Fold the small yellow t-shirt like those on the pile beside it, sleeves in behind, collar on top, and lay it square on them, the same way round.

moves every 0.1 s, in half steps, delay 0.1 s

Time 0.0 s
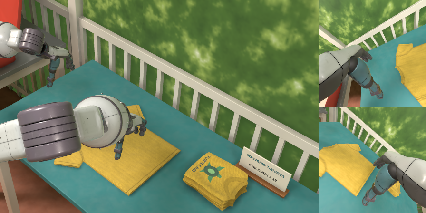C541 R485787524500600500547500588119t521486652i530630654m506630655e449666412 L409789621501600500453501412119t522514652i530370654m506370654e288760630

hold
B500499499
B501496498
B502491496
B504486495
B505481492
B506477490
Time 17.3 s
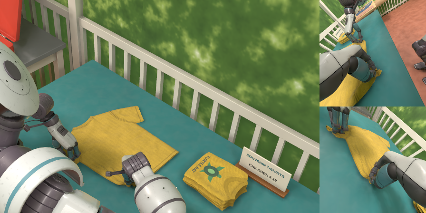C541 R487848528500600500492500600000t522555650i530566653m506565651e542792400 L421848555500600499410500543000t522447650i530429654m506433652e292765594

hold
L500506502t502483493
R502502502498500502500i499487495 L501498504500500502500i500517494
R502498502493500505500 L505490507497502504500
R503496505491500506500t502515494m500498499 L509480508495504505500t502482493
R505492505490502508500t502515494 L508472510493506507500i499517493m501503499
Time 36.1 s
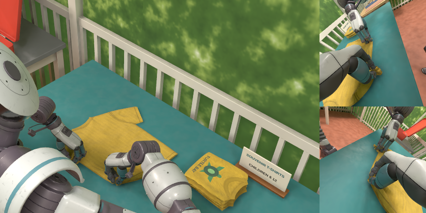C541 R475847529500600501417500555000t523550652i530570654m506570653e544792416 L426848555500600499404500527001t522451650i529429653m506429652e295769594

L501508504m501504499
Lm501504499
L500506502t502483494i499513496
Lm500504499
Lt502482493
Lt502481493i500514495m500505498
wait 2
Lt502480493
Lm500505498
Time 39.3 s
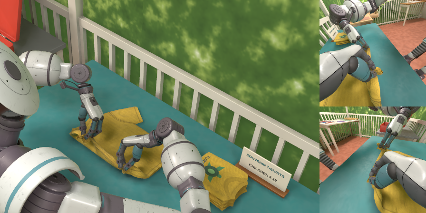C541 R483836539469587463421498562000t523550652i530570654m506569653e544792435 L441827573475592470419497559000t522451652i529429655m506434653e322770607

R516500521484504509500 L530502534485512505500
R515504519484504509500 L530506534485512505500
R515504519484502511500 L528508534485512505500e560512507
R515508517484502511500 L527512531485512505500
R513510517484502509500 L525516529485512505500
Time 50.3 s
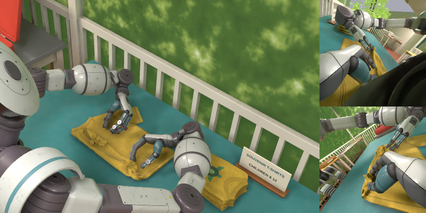C541 R497842551444549434424500564035t521531653i530586655m506586655e534799465 L463842599445552434425504566025t521465653i530420655m506419655e383786602

R520472512517500487500t501496500i500504500m500504500e520470492 L510474512517500487500t500504500i500496500m500496500
R520474512517500487500t500499500i500501500m500501500 L508476510517500485500t500501500i500499500m500499500e474470518
R520476512517500487500t500496500i500503500m500503500 L508474512517500485500t500504500i500496500m500496500
R520474512517500485500t500498500i500501500m500501500 L508474510515500485500t500501500i500499500m500499500
R518476512517500485500t500495500i500504500m500504500 L508476512515498485500t500504500i500496500m500496500
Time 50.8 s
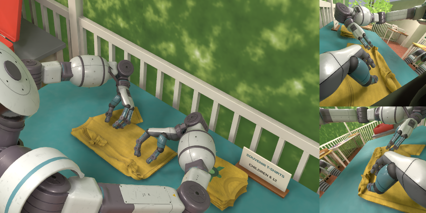C541 R503837555451565442424500564043t521527653i530590655m506590655e539792462 L466837603452568444426503567034t521469653i530415655m506415655e376779607

R520474512517500487500t500499500i500501500m500501500 L510476512517498485500t500501500i500499500m500499500
R520474512517500487500t500496500i500503500m500503500 L508474510517500487500t500504500i500496500m500496500
R519476510515500486500t500495500i500504500m500504500 L508476510515500486500t500507500i500494500m500494500
R511486506510500492500i500504500 L505484505510500492500t500509500i500492500m500492500
hold
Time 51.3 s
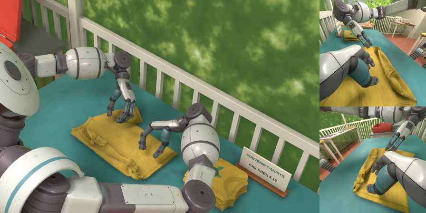C541 R507831558459577451423500564051t521522653i530594655m506594655e541788460 L468831606461579454426502567043t521473653i530410655m506410655e372775609

hold
L502502502
hold
R498498498i500501500m500501500 L498500498500500498500t500496500i500502500m500503500
R493498495503500494500t500496500i500504500m500504500 L490500486505500495500t500492500i500506500m500506500
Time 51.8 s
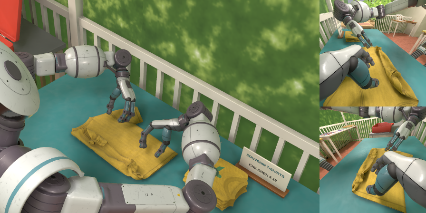C541 R508831558460579453424500565056t521520653i530596655m506596655e542787459 L469831607462581455426502567055t521480653i530405655m505404655e371775609

R488498490506498491500t500493500i500508500m500508500 L480498476510498490500t500490500i500509500m500509500e448490509
R482498487508498487500t500490500i500510500m500510500 L476498467515498486500t500489500i500510500m500510500
R478498486508498487500t500489500i500511500m500511500 L472496466519498485500t500496500i500505500m500506500
R477500483509498485500t500489500i500510500m500510500 L469500460519498483500t500497500i500506500m500505500
R479500484509498485500 L469498460520498481500i500502499m500502499
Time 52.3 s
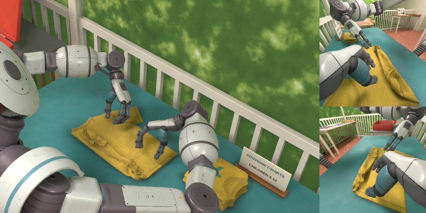C541 R505831556467584456423503564077t521510653i530607655m506607655e543786455 L465831601469588463425502567031t521467653i530416655m506416655e359773610

R479498484511498484500e514486470 L467500457522498482500t501493499i500506499m500503499
R477498483512498482500 L465502457522498480500t500498500i500501500m500501500e417486497
R477496483512498482500 L464502455522498480500t500497499i500501500m500501500e416484494
R477498483512498482500 L464502455524498478500t501493498i500504499m500503499e416484490
R477502483512498482500 L464504455524498478500t500501500i500499500m501500500e421490487
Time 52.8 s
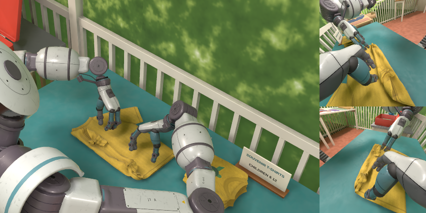C541 R499831552483592465423510563091t521502653i530613655m506613655e546783447 L456831590487598484424501566023t522463653i530420654m506419654e333769609

R479500484514498480500 L465504457527500477500i500498501m500499501e421488485
R478500486514498480500 L465508457527500477500m500499501e424488484
R480500486514498480500 L465508457525498476500
R482500487512498480500 L465508457522498480500
R482502487512498480500 L467510459522498482500
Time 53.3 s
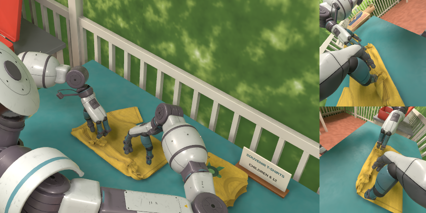C541 R495831549499597475424515563091t521502653i530613655m506613655e548781442 L449833581505600505424500565024t521464653i530419655m506419655e318767606

R483502491510498481500 L469514460517500485500
R487504492509498485500 L469518462515500486500
R491504494506498489500 L472522466512500488500
R491506494501498492500 L477524473512500490500
R491508494499498494500 L485522483510502492500
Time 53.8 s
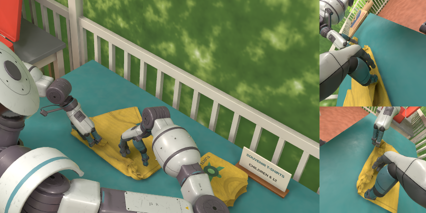C541 R492832546514598483426521563091t521502653i530613655m506613655e549780439 L442836571518596521423500564025t521464653i530419655m506419655e305767601

R493510497 L494520491505502493500
R494512497501500496500 L498520498503500496500
R496510497501500496500 L502520500
R496510497501498496500 L502520502
R496508499501498496500 L503518505m500499500
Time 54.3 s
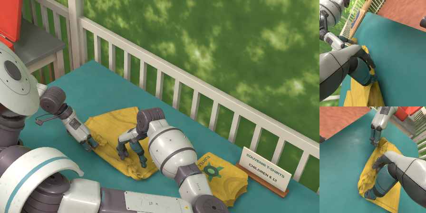C541 R491835545518597483426525563091t521502653i530613655m506613655e549780439 L440841569522594526424501565025t521464653i530419655m506419655e302768599

L511510516498500502500
L519504528495500505500t500501501i500499500e524496513
L526500535493500507500
L526502535493500507500t500501500m500499500
L526502533493500505500
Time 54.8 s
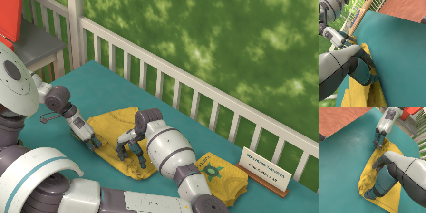C541 R490836545520597484426526562091t521502653i530613655m506613655e548780440 L444844575519596522424500565026t521465654i530418655m506419655e308769601

L524502535493500505500
L524502535493500507500t500501500i500499500
L524500535495500507500m500499500
L526500535495500505500t500501500
L526500535493500505500t500502500i500499500
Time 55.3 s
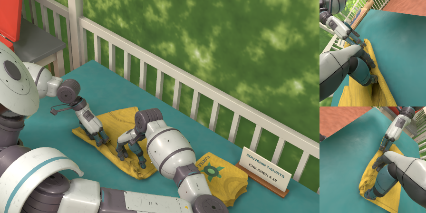C541 R490836545520597484426526562091t521502653i530613655m506613655e548780440 L450844583514598517424500565028t521466653i530417655m506417655e315771604

L526500535493500505500t500501500e535500511
L526500535495500507500t500501500m500499500
L526500535495500507500i500499500
L524500535493500505500t500501500
L524500535493500505500
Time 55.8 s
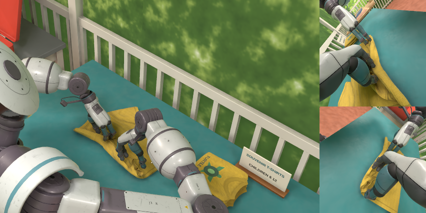C541 R490836545520597484426526562091t521502653i530613655m506613655e548780440 L456845591510599511424500565031t521467653i530416655m506416655e323771606

L524500535495500505500t500501500i500499500m500499500
L526500535495500507500
L526500535495500505500t500501500
L526500535493500505500e539498509
L526500535493498505500t500501500m500499500e539500507
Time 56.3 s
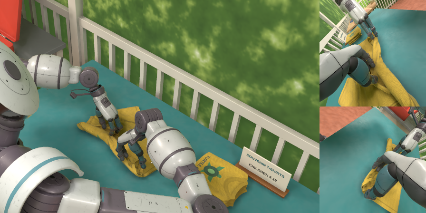C541 R490836545520597484426526562091t521502653i530613655m506613655e548780440 L462845600505600505424501565033t521468653i530415655m506415655e331773608

L526500535495498507500e542502506
L523500531495500507500e540502505
L514500521
L506500509
hold
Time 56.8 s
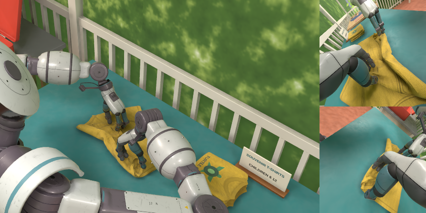C541 R490836545520597484426526562091t521502653i530613655m506613655e548781440 L467845608500600499424500565034t521469653i530415655m506414655e341773609

hold
hold
hold
hold
hold
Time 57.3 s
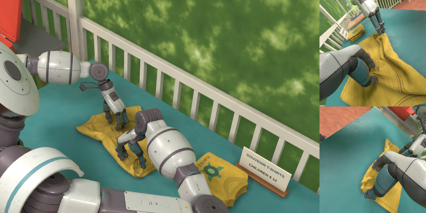C541 R490836545520597484426526562091t521502653i530613655m506613655e548780440 L467845608500600500424500565034t521469653i530415655m506414655e341773609

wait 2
R504500501502500502500t500504500i500498500m500497500 L500500498t501503500i500497500m500497500
R506500503t500507500i500494500m500493500 L498498498t501507500i500493500m500494500
R509500506503500505500t500510500i500491500m500490500 L499498496t500509500i500491500m500491500
R509500508505500505500t500511500i500490500m500490500 L499496496t500511500i500490500m500490500
R511500508505502507500t500511500i500490500m500490500 L499498496t500510500i500491500m500490500
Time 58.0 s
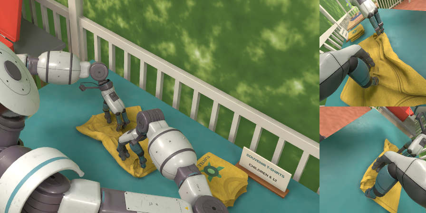C541 R491836546518597485426524563078t521509653i530607655m506607655e548781439 L467844607500600500424500565047t521475653i530408655m506408655e341773609

R509502508505502507500t500510500i500490500m500489500 L497498495
R509502508505500507500t500509500i500489500m500489500 L497498493
R509502508507500505500t500509500i500489500m500489500 L497498493
R509502508507500507500t500509500i500494500m500494500 L499498494
R509502506507500507500t500502500i500495500m500495500 L499500494
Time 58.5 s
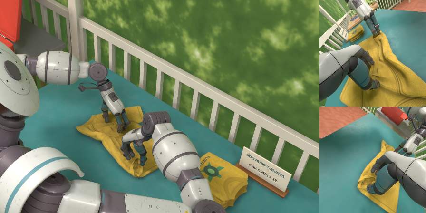C541 R493836549512599490425515564042t521526653i530589655m506588655e548782435 L466844606500600500424500565065t521485653i530400655m506398655e340773609

R509504506507500507500t500503500i500496500 L499500494
R509504506507500507500t500501499i500497499m500498499e501500486 L497502495
R506504503507500507500t501506499i500495499m500498499 L496502497
R506504503507500507500t500502500i501500500m500500499 L496502497
R502508502t500501500i500499500m500499500 L499504496
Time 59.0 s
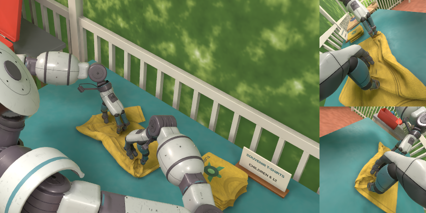C541 R495837550506600495424508565033t521530653i530584654m506584654e548783432 L466844605500600500424500565066t521485653i530400655m506398655e339773609

R504512503503500505500i500502500m500501500 L499504496
R502514502 L499506496
R504516501504500503500 L498506498
R502518500504500503500 L498506498
R502518498 L498506498
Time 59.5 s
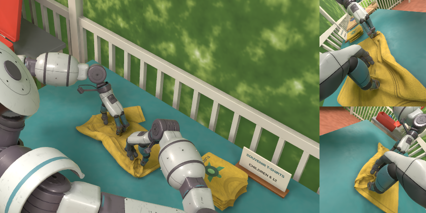C541 R495839551502600498424503565033t522532653i530585654m506585654e547785430 L465845604500600500424500565066t521485653i530400655m506398655e339774609

R500518500502500502500 L498506498
R500514500502500502500 L498504498
hold
R500502500
Rt500501500 L500502500
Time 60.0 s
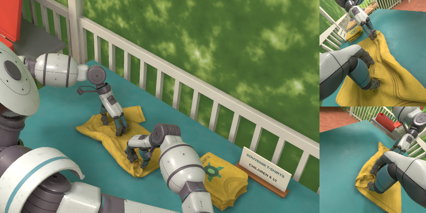C541 R496843551500600500424500565033t522532653i530585654m506585654e547787429 L465846603500600500424500565066t521485653i530400655m506398655e338774609

Rt500505500i500497500m500499500
hold
Rm500498500
Rt500496500i500502500m500501500
hold
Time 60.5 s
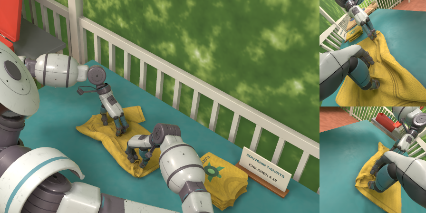C541 R496843551500600500424500565026t522536653i530582654m506583654e547787429 L465847603500600500424500565066t521485653i530400655m506398655e338774609

hold
hold
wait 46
Rt500501500i500499500m500499500 Lt500496500i500502500m500503500
Rt500503500 Li500501500m500501500
Rt501508499i500496499m500498499 Lt500490499i500505499m500503499
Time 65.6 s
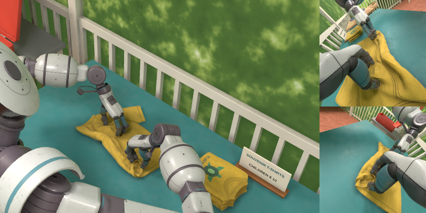C541 R496843551500600500424500565032t521532653i530584654m506584654e547787429 L465847603500600500424500565063t521483653i530400655m506400655e338774609

Rt501511498i500493499m500497499 Lt501485499i500509499m500505499
Rt500497501i500502501m500501501 Lt501481497i500512498m500507498
Rt499495501i500503501m500502501 Lt501482497i500512499m500508499
R500500498t499500500i500499500m500499500 Li500509499m500507499
Rt500501500i500498500m500498500 Lt500496500m500506500
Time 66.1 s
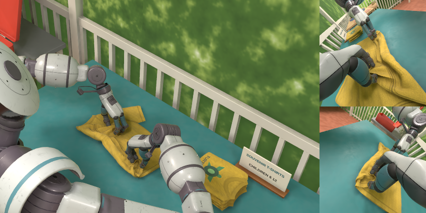C541 R496843551500600500424500565029t522535653i530583655m506584654e547787429 L465847603500600500424500565028t523461650i530415653m506409653e338774609

Rt500501500m500499500 Lt500502501i500501500
Rt500506499i500496499m500498500 Lt499505502i500499501m500502501
Rt500500501i500498500
Rt500498500i499500500m499500500 Lt499505502i500498501
R502500500t500503500i500497500m500498500 Lt500508501i500497500m500499500
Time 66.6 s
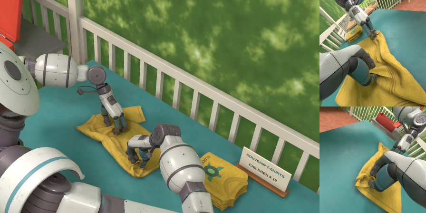C541 R496843550500600500424500565021t521538653i530578654m506581654e547787429 L465847603500600500424500565027t522463652i530416654m506413654e338774609

Rt500500501i500500501m500499500 Lt500509501i500496501m500498501
Rt500501500i500499500
Rt500498500i500501500m500499500
Rt500501500i500499500m500498500 Lt500498500i500502500m500503500
Rt500502500i500499500m500501500 Lt500496499m500502499
Rt500499500i500499500m500501500 Lt500492499i500505499m500502499
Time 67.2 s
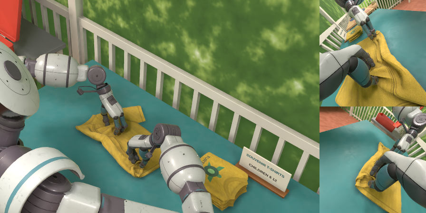C541 R496843551500600500424500565020t521538653i530578655m506579654e547787429 L465847603500600500424500565038t522471653i530413655m506412655e338774609

Rt500499500i500501500m500499500 Lt500491499i500505499m500502499
Rt500501500i500499500 Lt501490498i500506498m500503499
Rt500501500m500501500 Lt501485497i500510498m500506499
Rt500505499i500496499m500500499 Lt501489497
Rt500501500i500499500m500498500 Lt500494499m500504500
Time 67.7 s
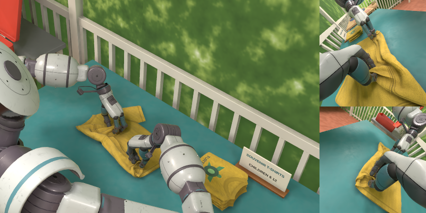C541 R496843551500600500424500565018t522539653i530577655m506579654e547787429 L465847603500600500424500565017t522457651i530422653m506417653e338774609

Rt500501500i500499500m500500501 Lt500501500i500501500
Rt500504499i500497499m500499500 Lt499504502i500498501
R500500498t501510497i500493498m500497499 Lt499505502
Rt501512496i500492497m500496498 Lm500500501
Rt501513496i500492498m500496499 Lt500499500i500501500m500502500
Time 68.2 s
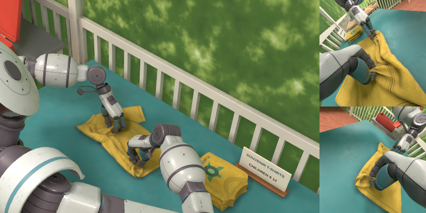C541 R496843550500600500424500565005t522548651i530570653m506576653e547787429 L465847603500600500424500565013t522456651i530425653m506421653e338774609

Rt501511497i500493498m500496499 Lt501493498i500505499m500504499
Rt501513496i500491497m500496499 Lt501488497i500508498m500505499
Rt502513495i499489496m500496499 Lt502483494i499511496m500506498
Rt502513495i499488496m500496499 Lt501486495i499510497m500506499
Lt501486495
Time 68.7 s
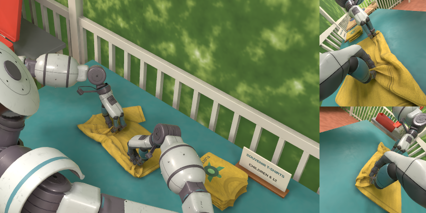C541 R496843550500600500424500565000t521554650i530569653m506571652e547787428 L465847603500600500424500565001t522450650i530429652m506427652e338774609

R502500500t503514494i500487495m501497499 Lt502485495i500511497
Rt503515494i500487495m501497499 Lt502484494i500512496m501504499
Lt502484494i500513496m501505499
Rt503515494i499487495 Lt502483493i500514495m500505498
Rm500496499
Ri499486495 Lt501482493m500505498
Rt503516494
Li499514495
Rt503517493i500486494m500496498
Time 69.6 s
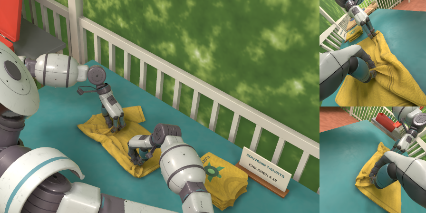C541 R496843550500600500424500565000t521554650i530567654m506569653e547787428 L465847603500600500424500565000t523450651i530429654m506431652e338774609

Rt503517493m500495498
Ri499485494 Lt501481493
hold
Rt503517493 Li500515494
Lm500505498
hold
Lt501481492
Li498516494
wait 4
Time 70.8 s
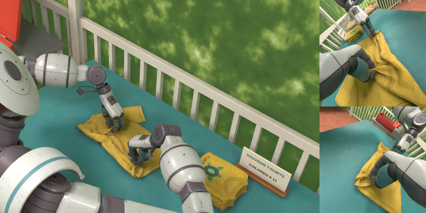C541 R496843550500600500424500565000t520554651i530566654m506569653e547787428 L465847603500600500424500565000t522449651i529429654m506431653e338774609

Lt502480492
hold
Lm501505498
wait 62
Rt504518493
hold
hold
Rm500494498
Ri499486494
hold
Ri500485494
Ri500485494
hold
Rt504519492m501494497
hold
hold
hold
hold
hold
hold
hold
hold
R501498496502500500500 L497494495503500496500
R500494492504500501500 L492486490507500495500
R500492488506500499500 L488482488509500494500
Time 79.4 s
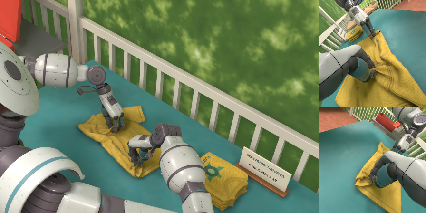C541 R496843550500600500424500565000t520554651i530566654m506569653e547787428 L465846603501600500424500565000t522449651i529429654m506431653e338774609

R500490488508500500500 L488480488510500492500
R500490488508500500500 L486480487510500492500
R501490486508502500500 L486478487510500490500
R501490486510502500500 L485478485510500490500
R501490484510500500500 L483478481512500490500
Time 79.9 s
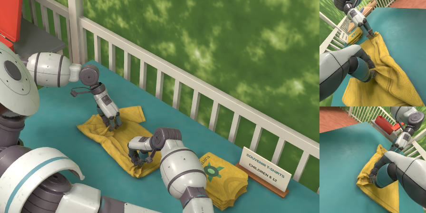C541 R496841547501600507424496565000t520554651i530566654m506569654e547786422 L462841600508599509424500565000t522449651i529429654m506431653e330771608

R499492482510500500500 L484478479512500490500
R499492484510500500500 L483480481512500488500e465482493
R497492483510500500500 L481482480512500488500
R497492483510500500500 L479482480514500488500
R495496481510500500500 L480484478514502488500
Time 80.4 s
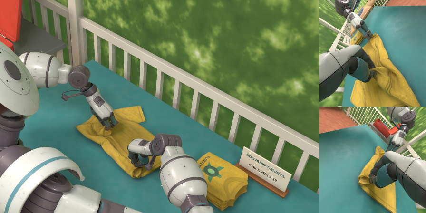C541 R496838544501599516424490565000t520554651i530565654m506569653e547785413 L458835596517596520424500564000t522449651i529429654m506431653e320767606

R497496481512500500500 L480484478514502488500
R495498481512502500500 L480486476513500486500
R493500480513502498500 L478490476515500486500
R493498482513502496500 L478490476515500486500
R493498482513502496500 L478490476514500488500
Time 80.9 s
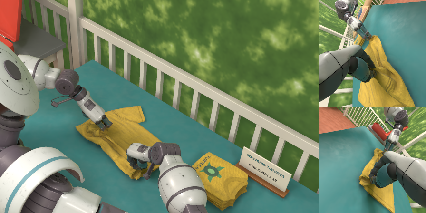C541 R495837539502596527425484564000t520554651i530565654m506569653e545784401 L453831590529590534424500565000t522449651i529429654m506431653e308765602

R493498482513502496500 L478490476514500488500
R493500480513502496500 L480492476514500488500
R492500480513502496500 L480494478512500488500
R493500482513504496500 L480494478512500488500
R491500484511502498500 L479496480512500488500
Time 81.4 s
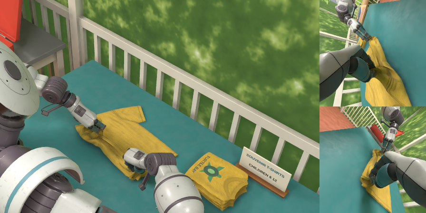C541 R494837535505593536426479564000t520554651i530565654m506569653e544782394 L449829585537582543424500565000t522449651i529429654m506431653e301765599

R493500484511502498500 L480498478512500490500
R493500484511502498500 L481498480512500492500
R493500484509502498500 L485498481510500492500
R492500486507502497500 L487498483510500492500
R494500491507500497500 L486500485507500493500
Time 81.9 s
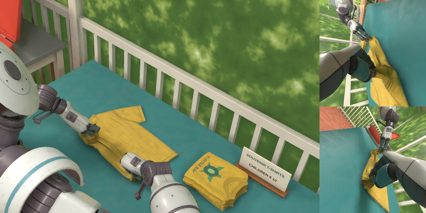C541 R492837531508589545426475563000t520554651i530565654m506569653e542781386 L444827580544574551424500565000t522449651i529429654m506431653e293766595

R497502493504500499500 L491500492505500495500
hold
hold
hold
hold
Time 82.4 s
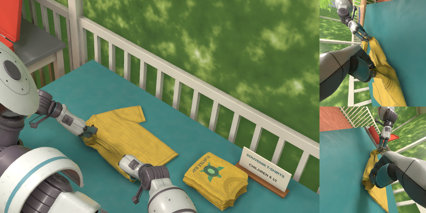C541 R491837530509588547426474563000t520554651i530565654m506569653e541780384 L443827578546570554424500565000t522449651i529429654m506431653e291766593

hold
hold
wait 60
R502500502500500502500 L502504502497500504500
R504502503499498506500e505492507 L505506505495500505500
R505504505497498507500 L506508509493500507500
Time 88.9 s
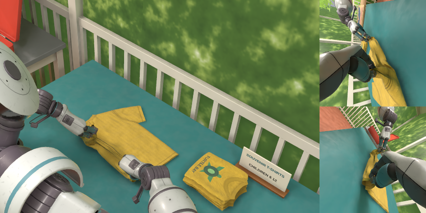C541 R491837530508588547427473562000t519555651i530565654m506570654e541780384 L443828578545572553424500565000t522449651i529429654m506431653e291766593

R505506505495498507500 L508510510490500508500
R503504505494496509500 L508512512490500508500e520492514
R505504505494496509500 L508514512490500510500
R507506507496496509500 L510512512490500510500
R507506507496496511500 L512512512488500510500
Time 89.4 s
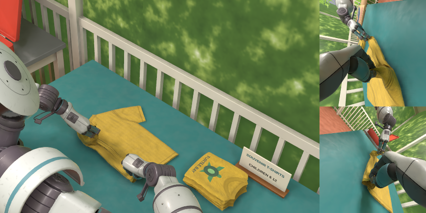C541 R492838531501590543427471562000t519555651i530565654m506570654e543780386 L445831581540579547424500565000t522449651i529429654m506431653e295765596

R509506508494496511500 L512514514488500510500
R507506507494498511500 L511514516488500512500
R508506510494498511500 L513514517488500512500
R509508508494496511500 L514516515486500512500
R510506510494496511500 L515514517486498512500
